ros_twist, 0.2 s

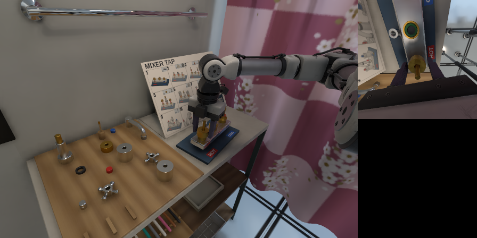R 610 -18 83, -1 -1 -100, -93 -38 1, 50. Base. Camera 232 351 451, 70 -49 -53, -54 -84 5

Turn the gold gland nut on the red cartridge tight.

twist: {linear: {x: 0.000, y: 0.000, z: 0.000}, angular: {x: 0.04, y: -0.02, z: 2.06}}
gripper: {position: 0.050}
cmd_vel: {linear: {x: 0.000, y: 0.000}, angular: {z: 0.00}}
